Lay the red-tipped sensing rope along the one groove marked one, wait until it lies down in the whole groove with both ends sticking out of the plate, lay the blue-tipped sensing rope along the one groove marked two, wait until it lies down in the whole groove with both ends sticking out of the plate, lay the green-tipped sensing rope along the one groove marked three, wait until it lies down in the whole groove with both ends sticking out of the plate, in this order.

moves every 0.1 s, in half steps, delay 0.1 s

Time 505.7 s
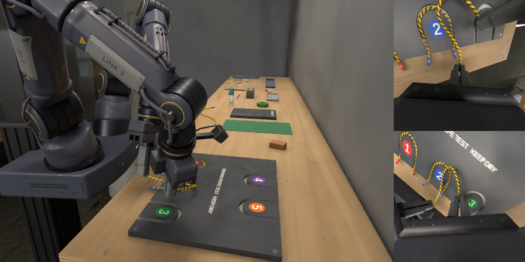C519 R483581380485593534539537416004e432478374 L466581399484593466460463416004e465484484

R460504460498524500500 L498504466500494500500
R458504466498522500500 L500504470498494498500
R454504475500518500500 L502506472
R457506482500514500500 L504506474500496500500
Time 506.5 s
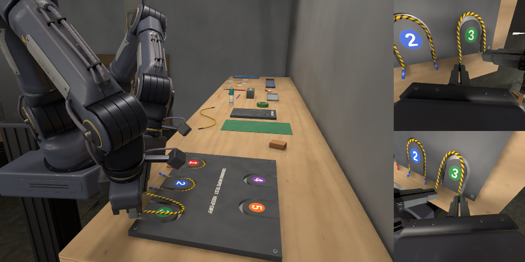C519 R467584367494593537515537408004e422474374 L467584386486593466465463414004e463491473

R488502505 L500504496
hold
hold
hold
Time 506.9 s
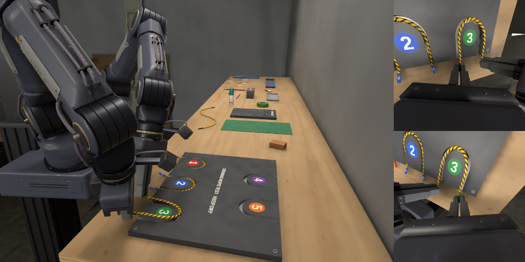C519 R464585368495593537514537408004e421473375 L468585384486593465466462414004e464492472

hold
R498498504500502500500
L500496504
R500498504
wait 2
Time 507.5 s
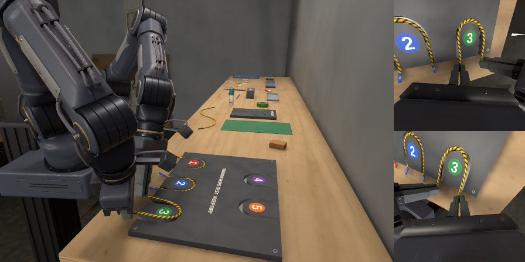C519 R464585368495593537513537408004e421473375 L468585384486593465466462414004e464492473

hold
R498500502497504514500 L498502502504500506500
R498500502496506528500 L498506502507500512500
R500500502496504530500 L502506502505500512500
R500500502497502524500 L500506502502500508500
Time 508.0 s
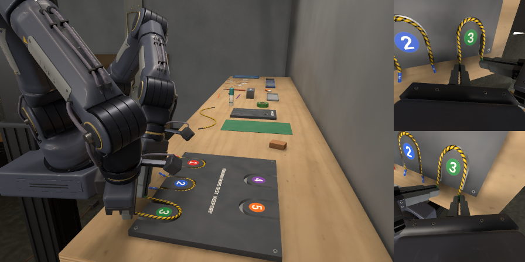C519 R464585368487592536507537407004e424475374 L468585385482593468468463413004e465494472

R498500504499500518500 L496504502500500504500
R498500506499498514500 L496504502
R498500504499498512500 L498504502
R498502502498498508500 L498506502498500496500
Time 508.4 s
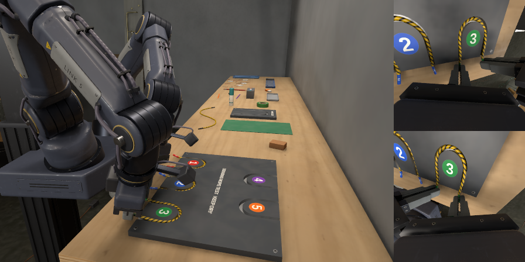C519 R464585368473590534501536407004e430477373 L468587385478592469469463412004e467496471

R496504500498500504500 L500506502498500494500
R496504498500504498500 L498504502498500494500
R498506498502506492500 L498502504498508494500
R498508500501506486500 L498502504498520496500
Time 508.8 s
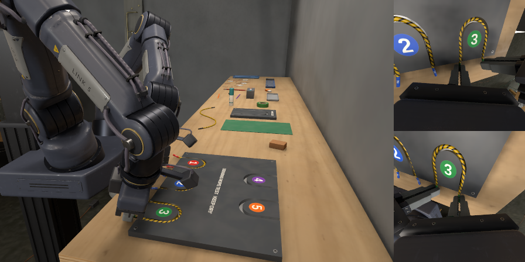C519 R464586368470589534500535406004e432478372 L468588385481593468468463413004e466496471

R498506502501508482500 L500500506498526498500
R498504504499512482500 L502500506500524500500
R498502506499520488500 L500498504500518500500
R498500506500526492500 L500498504500514500500
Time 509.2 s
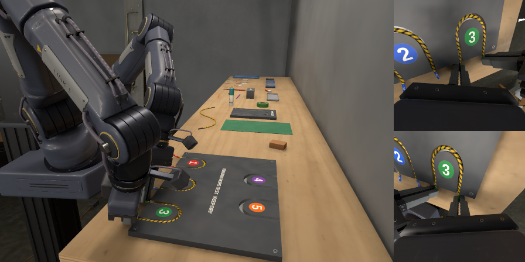C519 R464588368483592536498536407004e427477372 L468589385478593470454463419004e469498472

R498498504500518496500
L498498502
R498498502500502500500
hold
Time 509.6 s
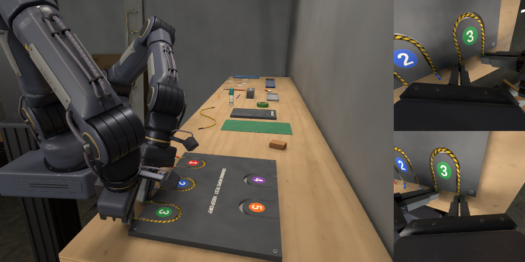C519 R464588369490592538488537408004e425475373 L468589386476593472449463422004e470499472

hold
R500498502500500504500
R500498500500500508500
R500498500500500508500
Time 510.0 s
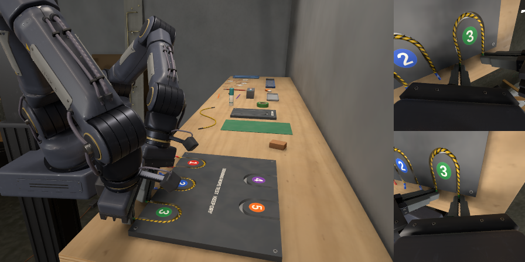C519 R464588369489592538486537408004e425476373 L468589386476593472449463422004e470499472

R500498502500500506500
hold
hold
hold
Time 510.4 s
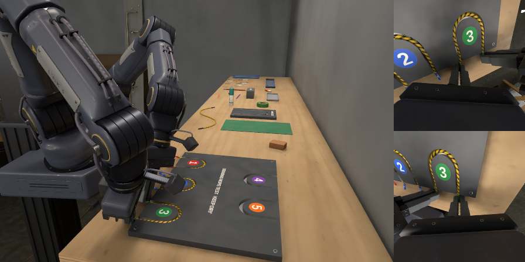C519 R465588369486591538485536408004e427477373 L468589386476593472449463422004e470499472

L498498502500500500510
L498498502500500500509
hold
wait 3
L494500506
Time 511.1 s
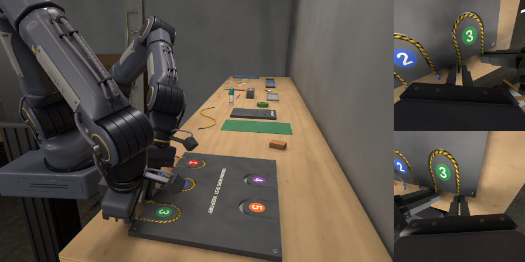C519 R465588369486591538485536408004e427476373 L468588385476593472449463422013e470499472

L487498515
L483486519
L487468517
L504464502498496502500
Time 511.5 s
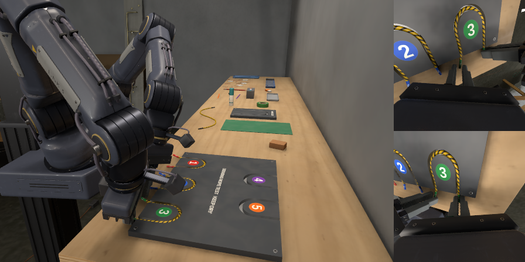C519 R465588369486591538485536408004e427476373 L466587388476593472449463422013e469497473

L527474484496486508500
L542484467495478512500
L546488457493474514500
L539490452491472515500
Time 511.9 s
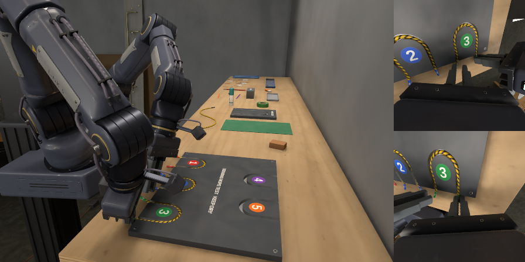C519 R465588369486591538485536408004e427476373 L472582383473590466461458418013e471497474

L535492446489470515500
L529496442489470515500
L521502441489472513500
L515504443489474511500
